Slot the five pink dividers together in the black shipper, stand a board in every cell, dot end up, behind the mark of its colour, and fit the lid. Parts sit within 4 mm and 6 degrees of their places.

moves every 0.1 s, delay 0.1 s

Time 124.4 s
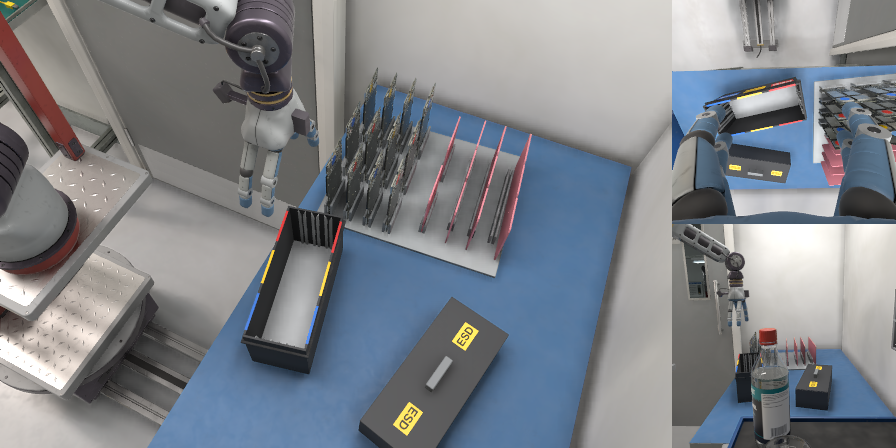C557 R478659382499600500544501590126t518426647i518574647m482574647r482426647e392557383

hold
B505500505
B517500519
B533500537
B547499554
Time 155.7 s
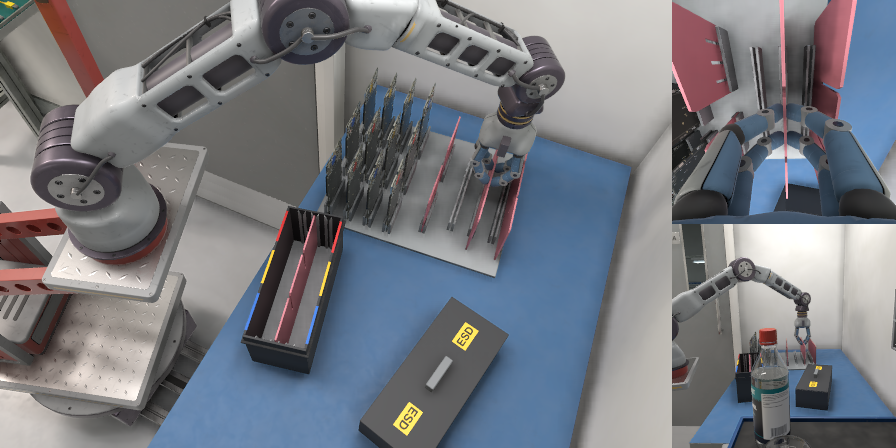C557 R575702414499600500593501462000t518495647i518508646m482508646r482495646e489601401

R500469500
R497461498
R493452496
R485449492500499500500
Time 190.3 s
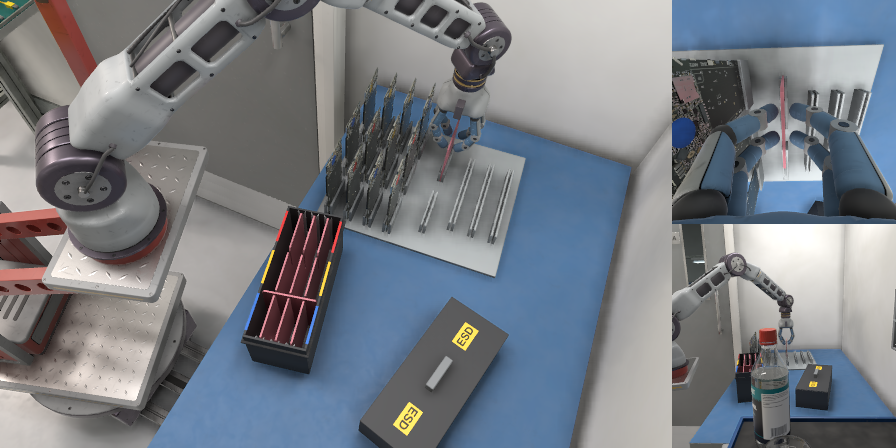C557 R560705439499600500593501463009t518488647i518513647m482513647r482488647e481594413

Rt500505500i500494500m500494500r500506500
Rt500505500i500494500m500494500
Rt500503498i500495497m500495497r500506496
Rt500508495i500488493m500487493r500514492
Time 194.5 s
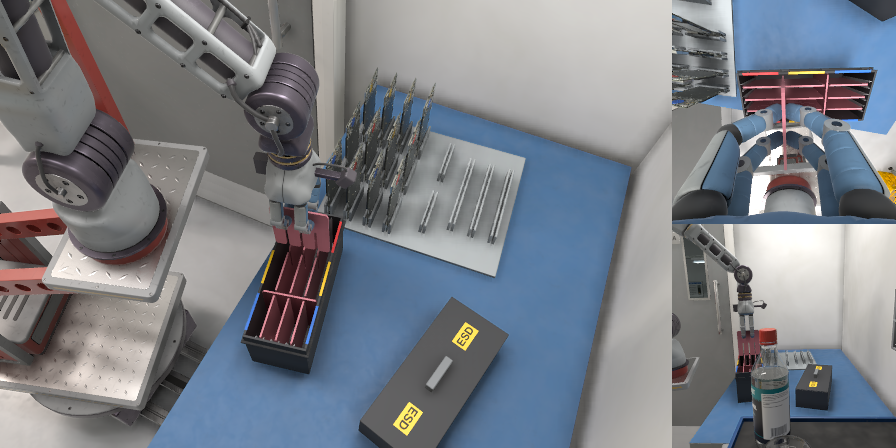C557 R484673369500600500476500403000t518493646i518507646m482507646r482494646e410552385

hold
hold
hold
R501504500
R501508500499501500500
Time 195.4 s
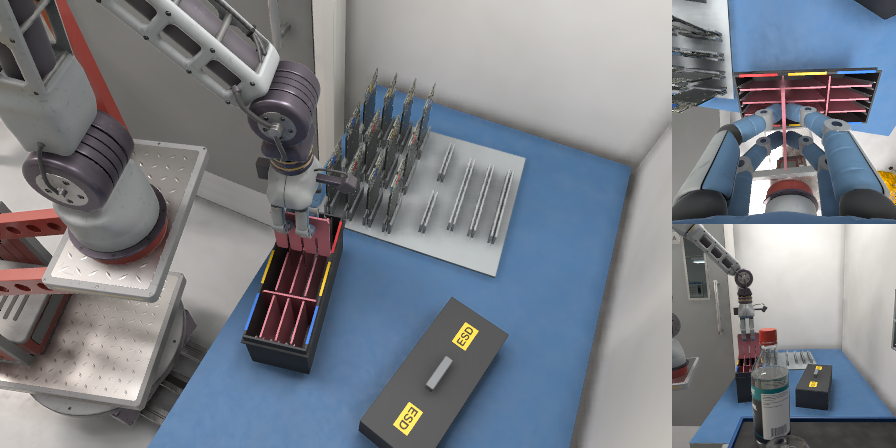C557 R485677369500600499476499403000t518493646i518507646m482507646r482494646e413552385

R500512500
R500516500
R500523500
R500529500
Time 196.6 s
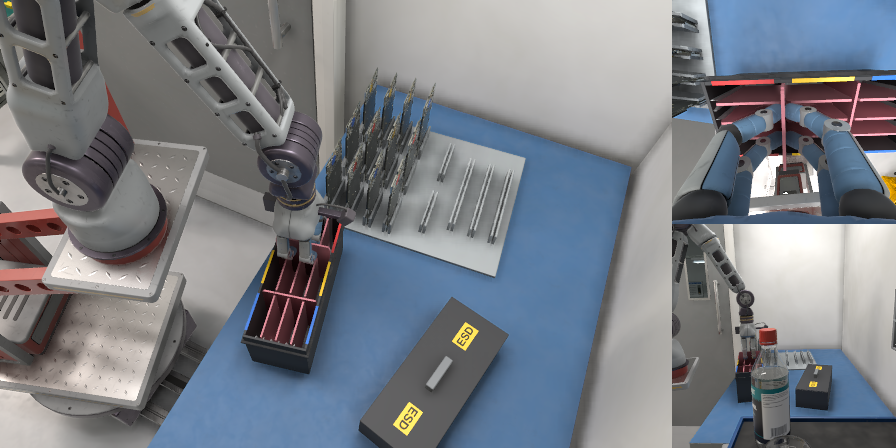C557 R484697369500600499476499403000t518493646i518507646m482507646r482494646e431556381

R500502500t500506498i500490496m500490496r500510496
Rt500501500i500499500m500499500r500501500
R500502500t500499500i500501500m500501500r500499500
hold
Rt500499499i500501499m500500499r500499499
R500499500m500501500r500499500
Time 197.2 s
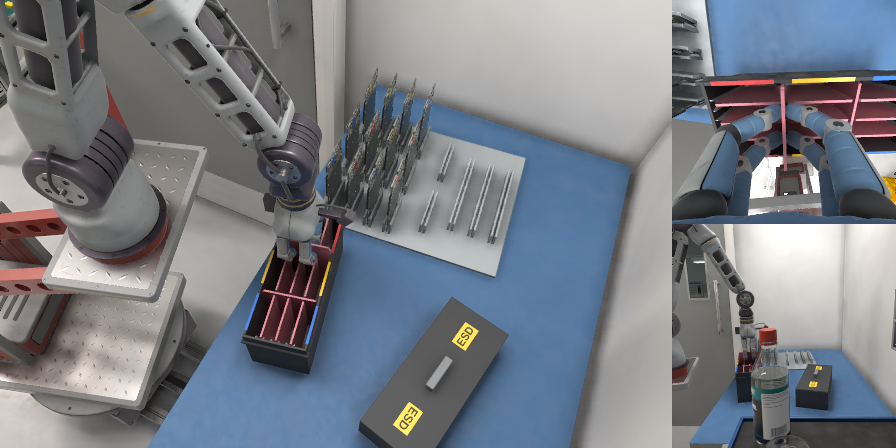C557 R484697369500600499476499403001t518492646i518509647m482509647r482492647e431556381

R500493500t500495500i500505500m500504500r500495500
R500485500t500494500m500505500r500494500
R500478501t500496501r500495500
R500476503
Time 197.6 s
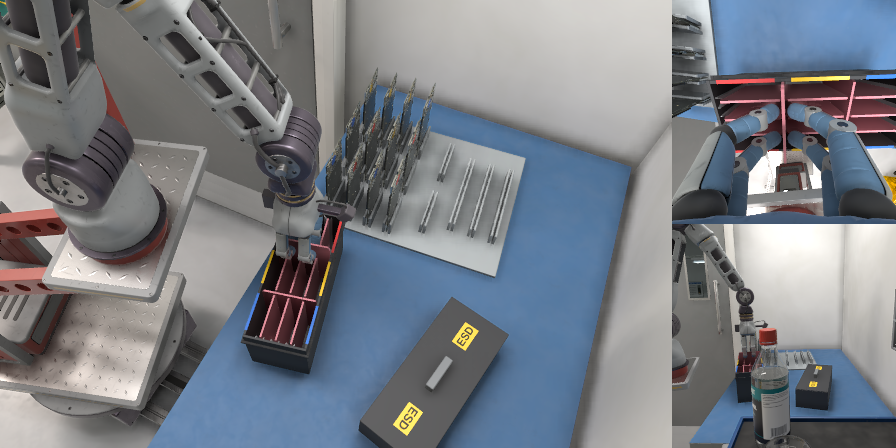C557 R484693369501600499476499403010t518487646i518513646m482512646r482488646e428556382

R502483506
R503493509
R502502508
R501506505
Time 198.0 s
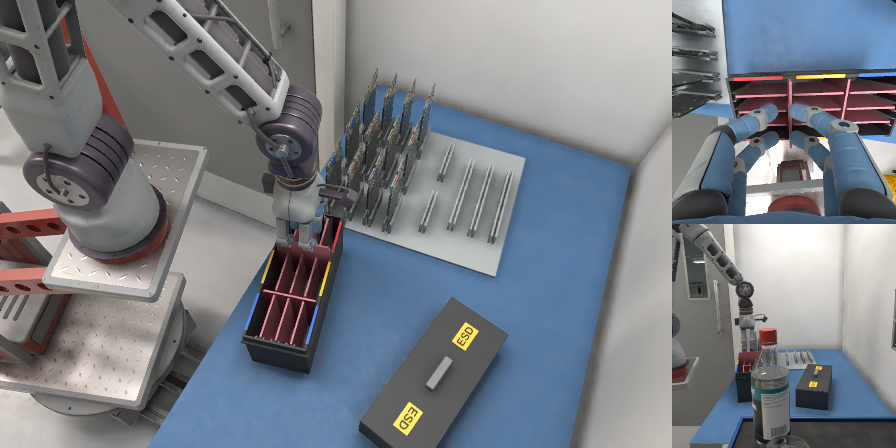C557 R485688372500600498476499403011t518486647i518514646m482514646r482486647e422554383

R500509502
R500511501
R500514500m500501501
R500515500
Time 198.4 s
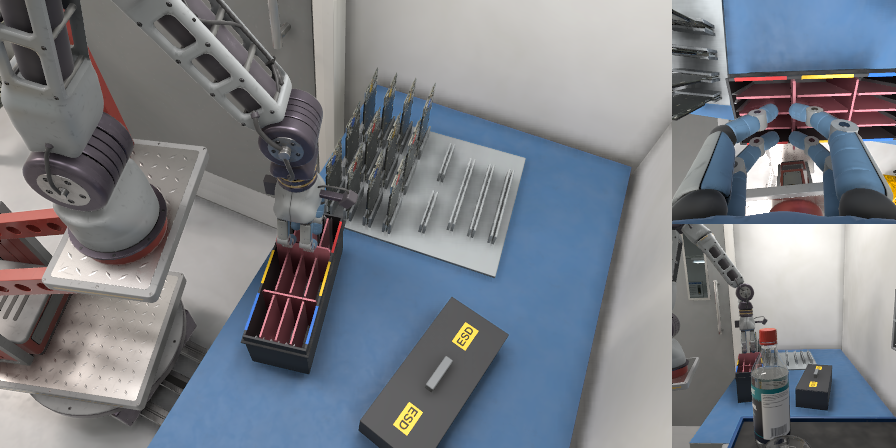C557 R485691373500600498476498403011t518486647i518514646m482513646r482486647e425555383

R500515500
R500514500i500501501m500502502
R500512500
R500509500
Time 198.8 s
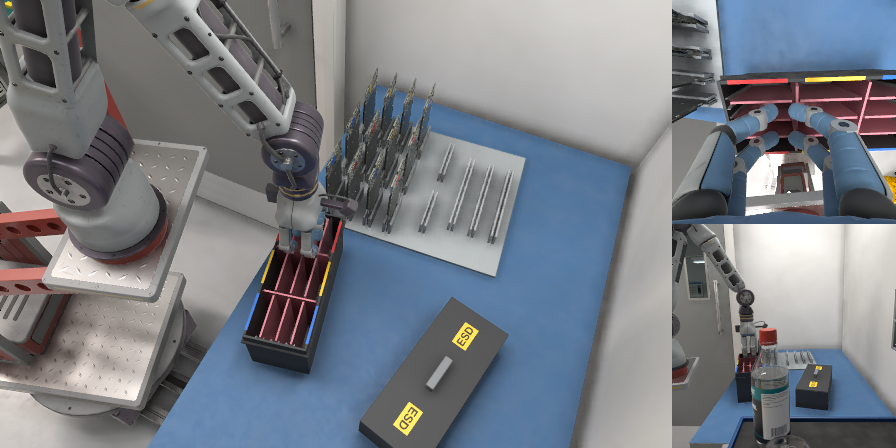C557 R485696373500600498476499403011t518486647i518513646m482513646r482486647e430556383

R500507500
Ri500501501m500503501
Ri500502501
Ri500503501m500505502
hold
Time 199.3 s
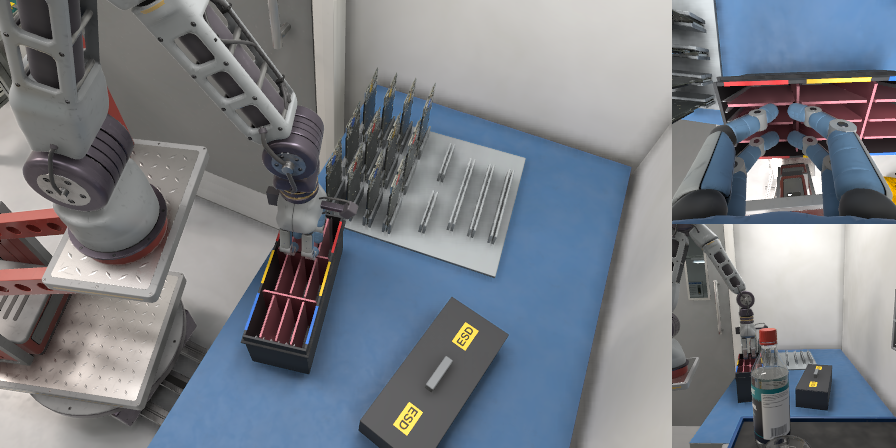C557 R485698373500600498476498403010t518486647i518512646m482512646r482486647e432557382

Ri500504501m500506502
R499500499
R499492499i500504501m500507502
R500483501500499500500i500504501m500507502
R502474507500497500500i500501500m500502500
R504472513500493500500i500499500m500498499
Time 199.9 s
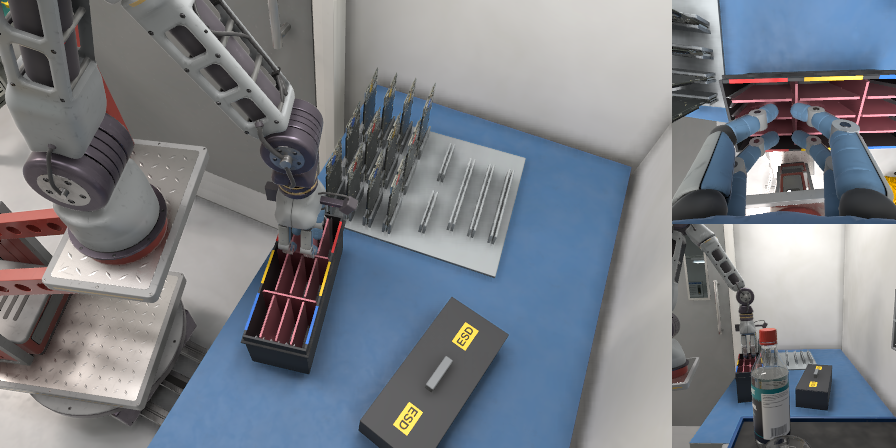C557 R485693373500600498477498403013t518486647i518516647m482518648r482486647e429556383

R505476518500487500500m500496499
R506484521500482501500i500498500m500497499
R507490522501479501500
R507493521501479501500
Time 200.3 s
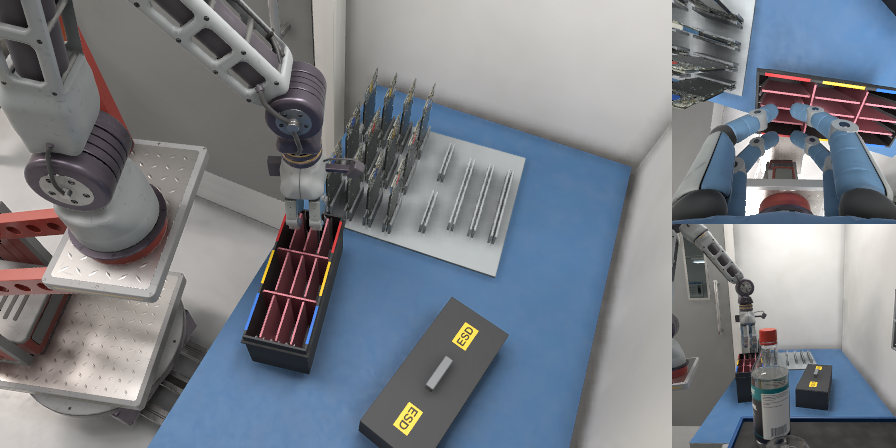C557 R488685381500600498496498400012t518486647i518515647m482515647r482486647e421554386

R506495520500479500500
R506496519500479500500
R505497519500479500500
R505497518501479501500
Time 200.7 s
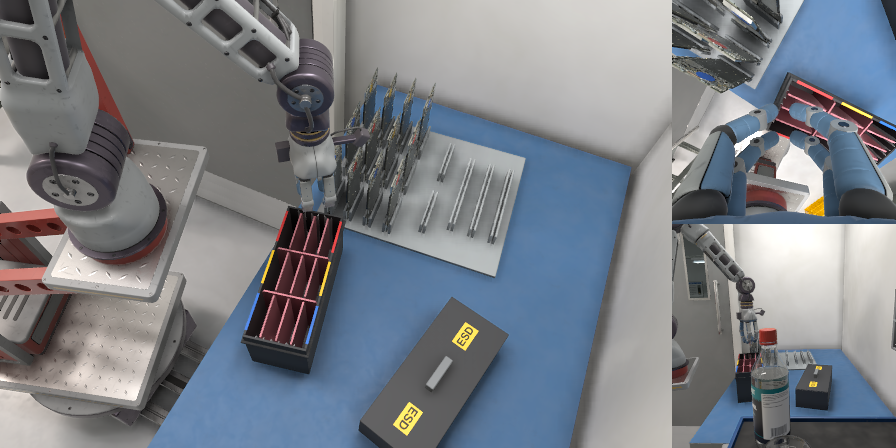C557 R490683389500600499525499403012t518486647i518514647m482514647r482486647e421554388

R505497518501479500500
R506497518501480500500
R506497518500480500500
R506497518500479501500
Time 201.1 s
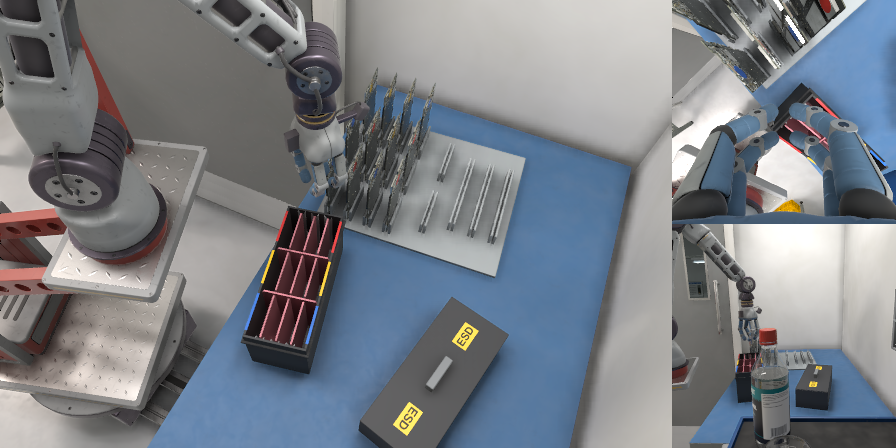C557 R492681396500600499552499415012t518486647i518514647m482514647r482486647e422554389

R505496519500479500500
R506496519500479500500
R506497520500479500500
R506498521501479501500
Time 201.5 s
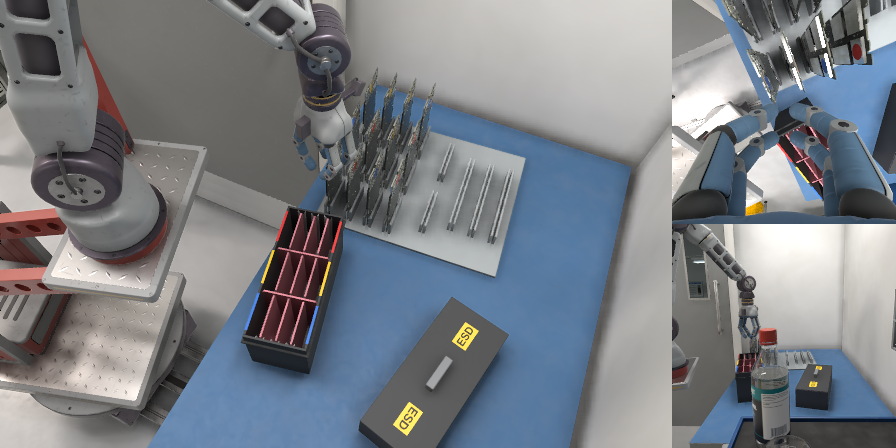C557 R495680404500600499575499434012t518486647i518514647m482514647r482486647e424554391

R507498523501480500500
R507501523500481500500
R506505521500485500500
R505509516500490500500
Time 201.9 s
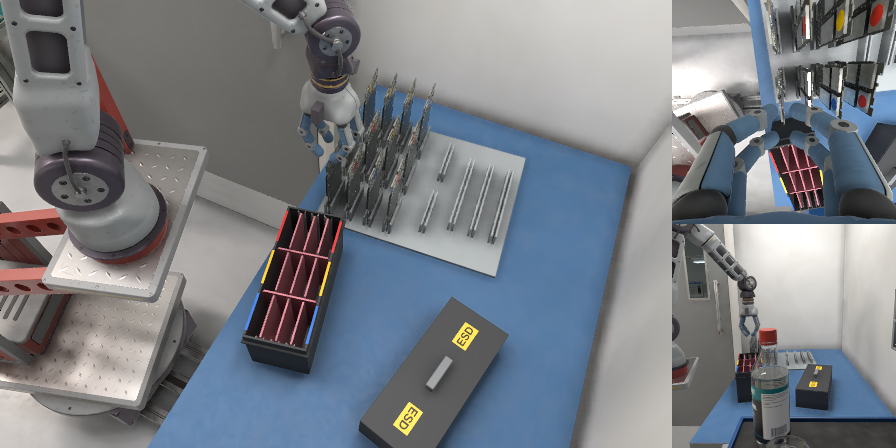C557 R497680413500600499590500457012t518486647i518514647m482514647r482486647e427555394

R503508508501495500500
R501505503
R500503500
R500502500
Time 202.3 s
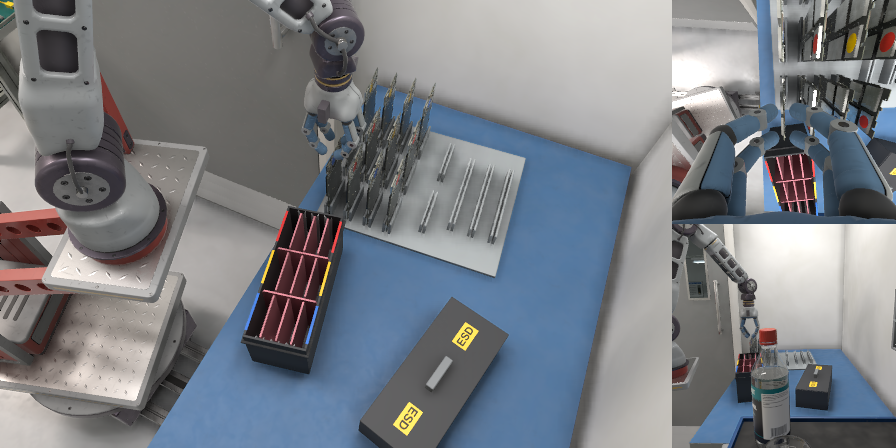C557 R498683416499600500593501463012t518486647i518514647m482514647r482486647e430556396

hold
hold
R499505500
R499511500
R499515500
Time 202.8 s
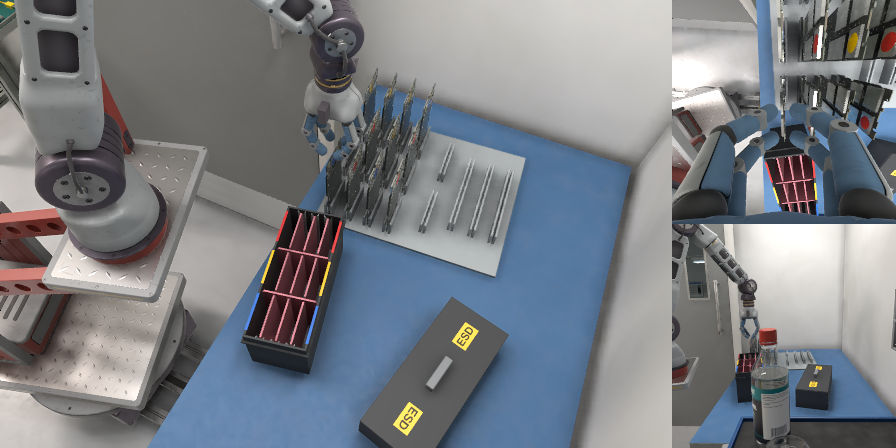C557 R498683416499600500593501463012t518486647i518514647m482514647r482486647e431557396

R500516500
R500514500
R500512500
R500506500
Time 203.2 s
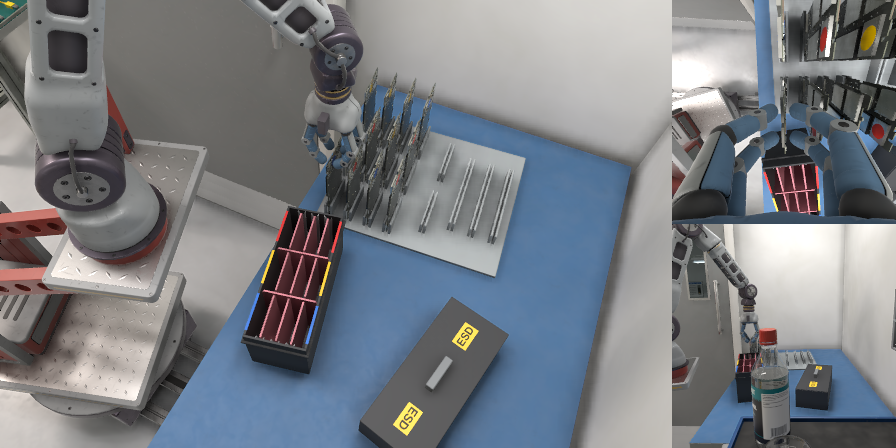C557 R498690416499600500593501463012t518486647i518514647m482514647r482486647e435558398

hold
hold
Rt500502500i500497500m500498500r500502500
R500501500t500505500i500494500m500495500r500505500
Rt500505500
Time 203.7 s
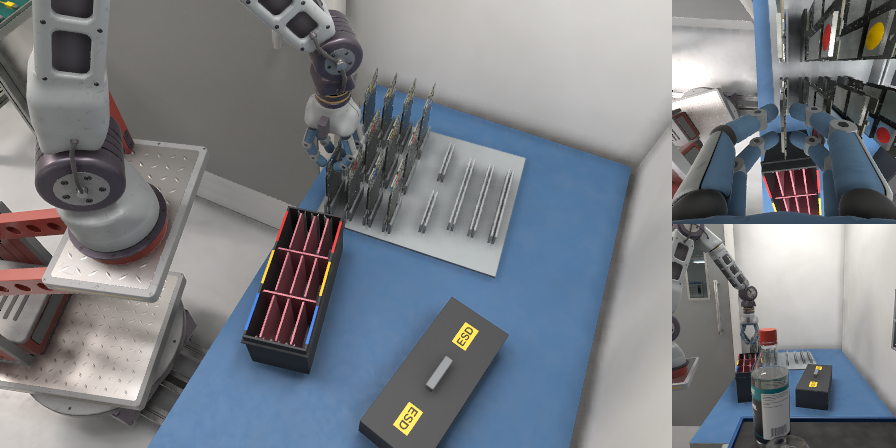C557 R498691416499600500593501463010t518487647i518513647m482514647r482486647e436559398

Rt500505500i500494500m500495500r500505500
Rt500501500i500499500m500495500r500505500
R500499500t500502500i500497499m500499500r500501500
R500493500t500507497i500490495m500492496r500508496
R500484500t500512494i500482491m500485492r500515492
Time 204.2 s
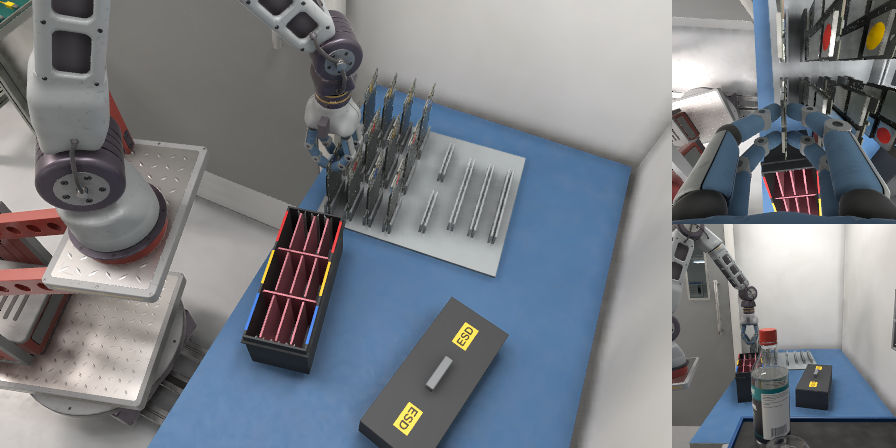C557 R498691416499600500593501463003t518490647i518510648m482510648r482490647e436559398

R500473500t500515492i500478488m500480489r500520489
R500465499i500479489m500481490r500519490
R497458494
R494454487r500518491
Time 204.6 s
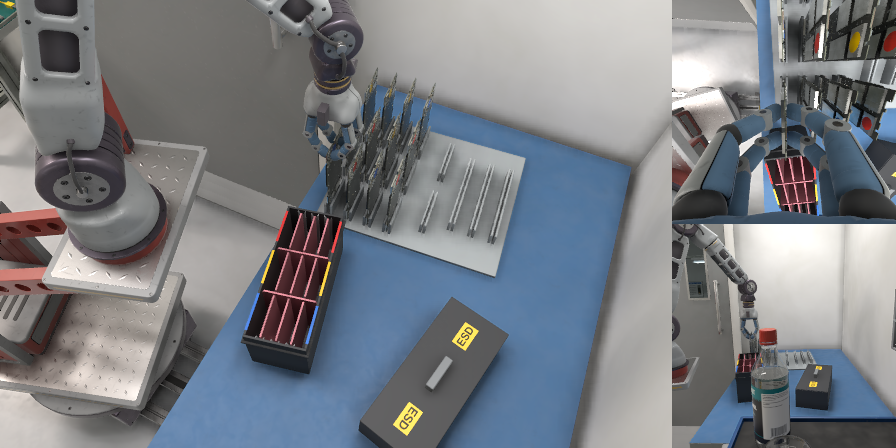C557 R498682416500600500593500463000t518492646i518508647m482508646r482492646e430556396

R489454475500499500500
R485459466
R481466458499499499500
R480473453499498499500
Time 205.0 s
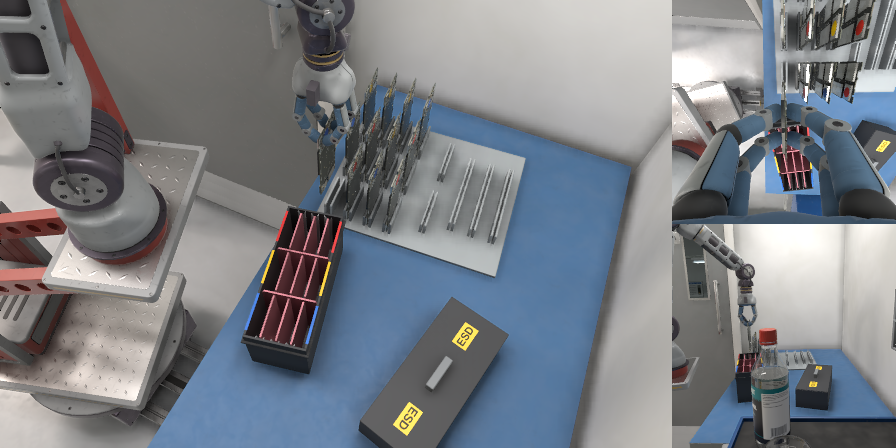C557 R494664407500600500593500464000t518492646i518508647m482508646r482492646e414553390

R478479449
R478484448499498500500
R478487448499498500500
R478488447499498499500
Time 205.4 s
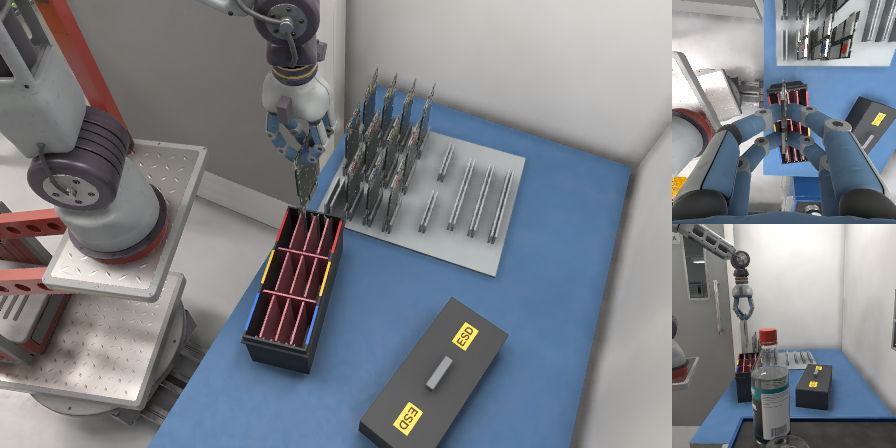C557 R486654387501600500594499466000t518492646i518508647m482508646r482492646e399552387

R478488447499498499500
R477489447499498499500
R478490447499498500500
R478490447499498500500
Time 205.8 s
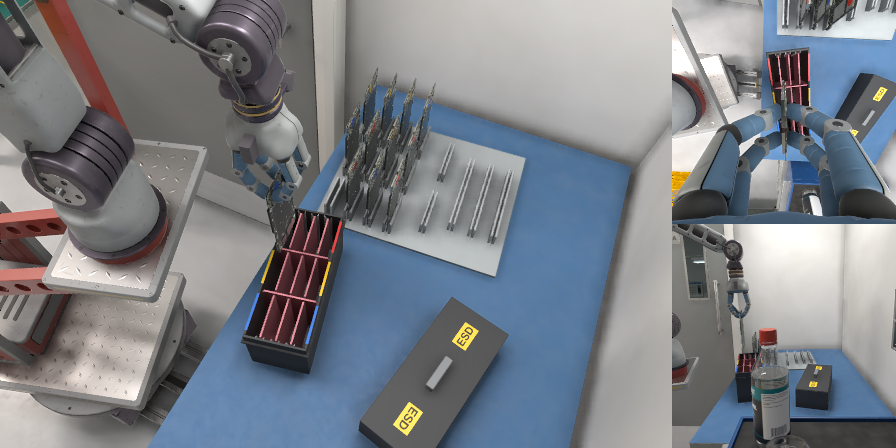C557 R477649366503600500595497469000t518492646i518508647m482508646r482492646e390552390

R480492450
R482495456499499500500
R487502468
R492508480
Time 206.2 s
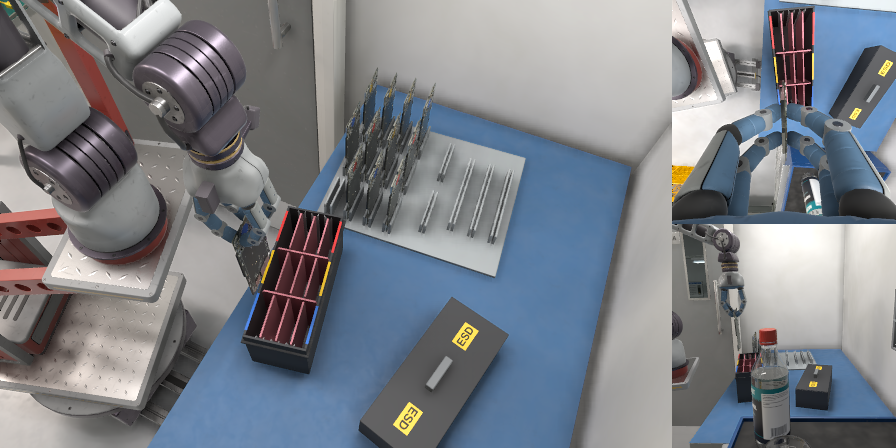C557 R468646346504600501595497470000t518492646i518508647m482508646r482492646e390552394

R497509491
R499506496
R500503499
R500502500
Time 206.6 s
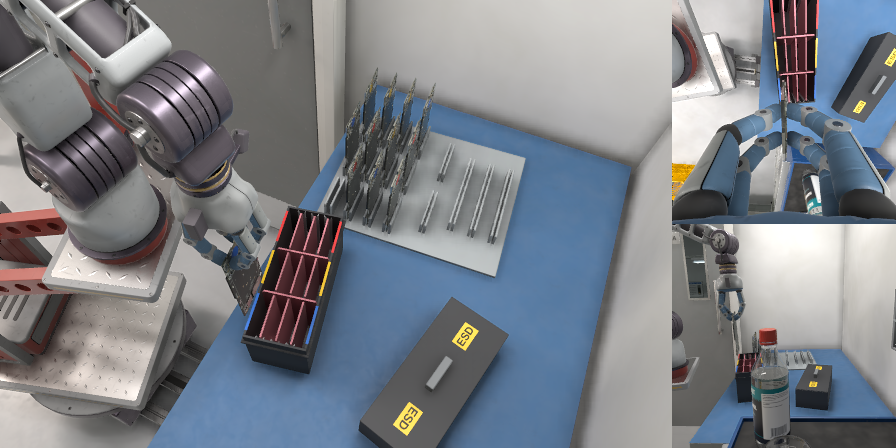C557 R466649341503600500596497471000t518492646i518508647m482508646r482492646e392552393

hold
hold
hold
R501508499
R502517499
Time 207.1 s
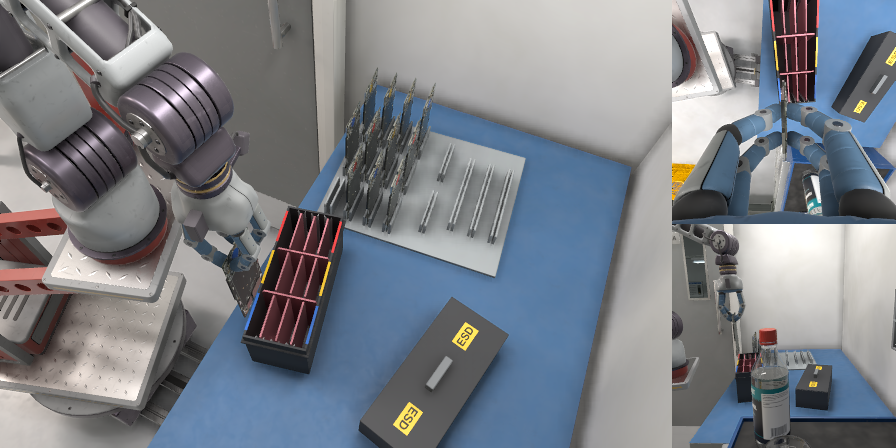C557 R466649341503600500596497471000t518492646i518508647m482508646r482492646e392552393

R502529499500499499500
R502535499
R501535499
R500532500
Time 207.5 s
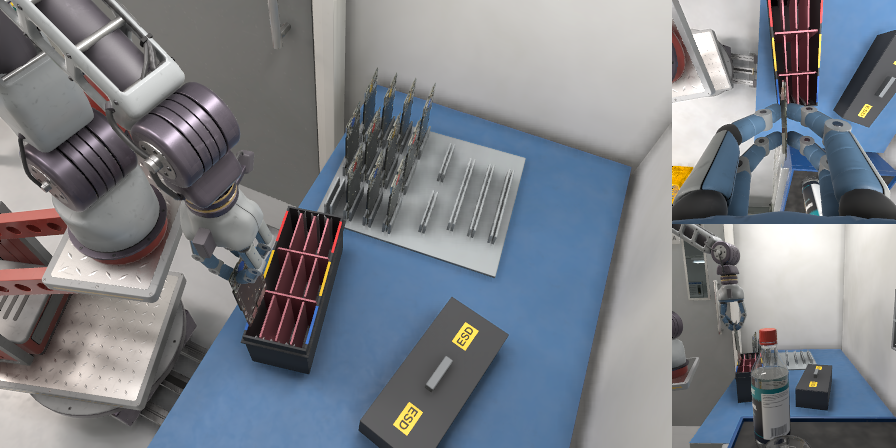C557 R467660341504600500596496472000t518492646i518508647m482508646r482492646e397552390

R499534500
R500540500
R500545500
R500545500
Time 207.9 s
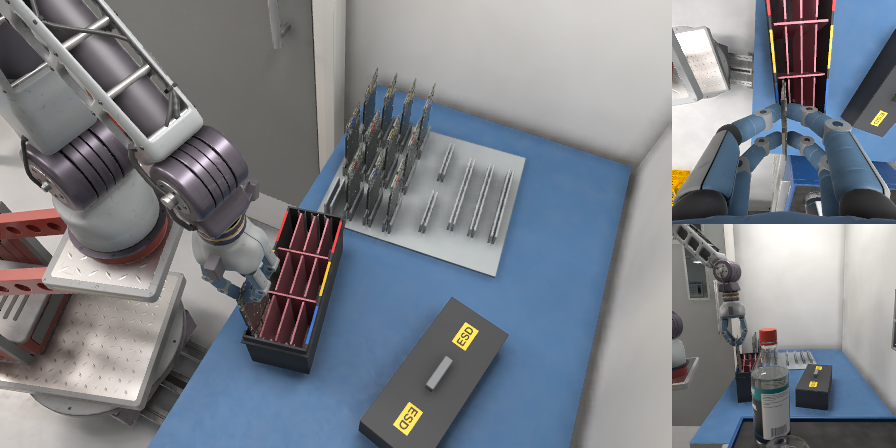C557 R467674340504600500596496472000t518492646i518508647m482508646r482492646e404552384

R500538500
R500529500
R500519500
R500511500
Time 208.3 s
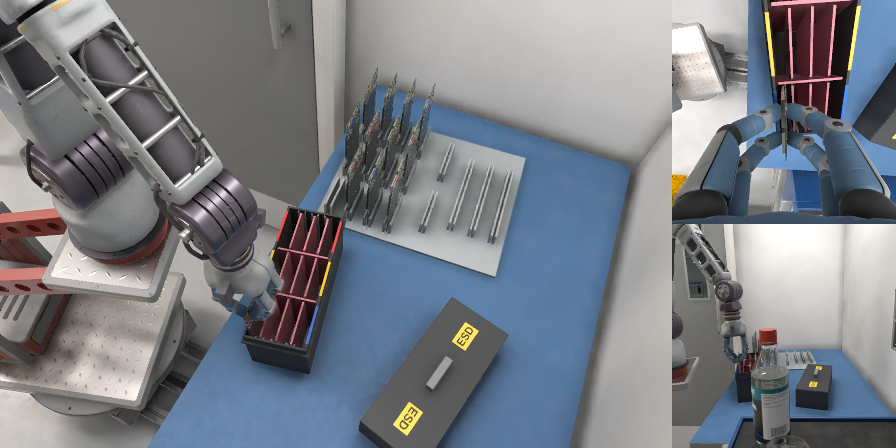C557 R467690341504600500596496472000t518492646i518508647m482508646r482492646e416553376

R500504500
hold
R500501500
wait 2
Rt500507497i500489496m500490496r500509496
R500500501t500500501i500499500m500499500r500501500
R499500501t500499500i500501500m500501500r500499500
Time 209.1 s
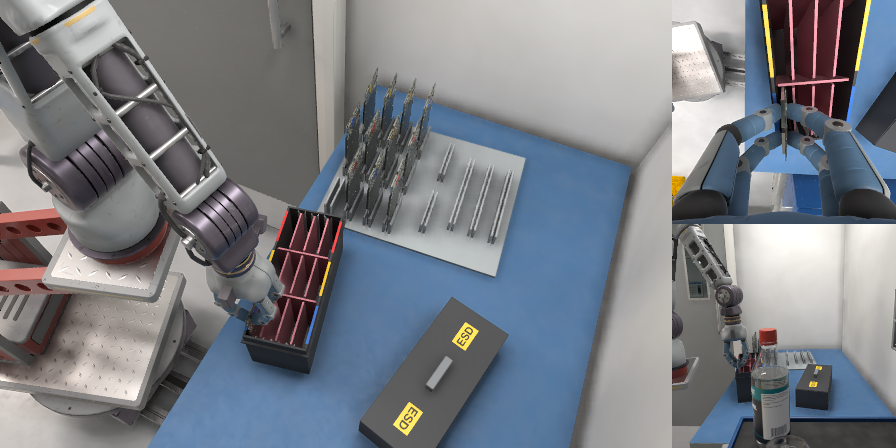C557 R467693341504600500596496472001t518492646i518509647m482508646r482492646e418554374

hold
Rt500500499i500501499m500501499r500499499
R500499500t500499499
R499492500t500498500i500502500m500502500r500498500
R500484501t500497500i500502500m500502500r500498500
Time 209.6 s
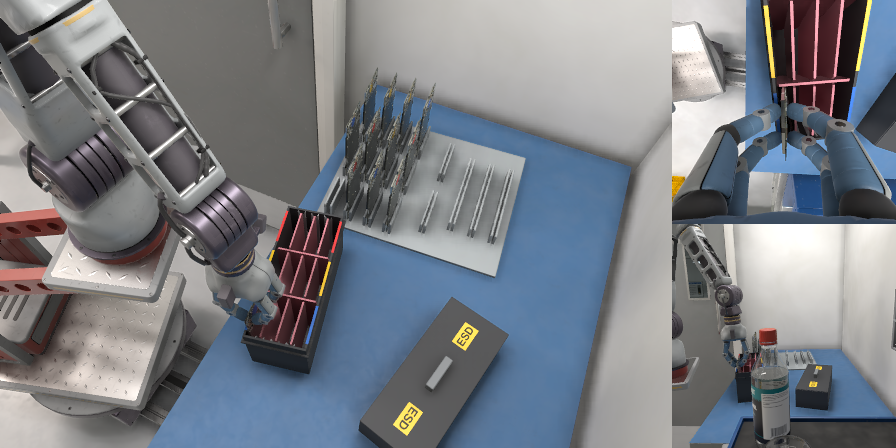C557 R466692341504600500596496472005t518490647i518511647m482511646r482490646e418554375

R501473502t500499500m500501500
R504468505t500499500
R512470516
R521479528500500501500m500501501r500500501
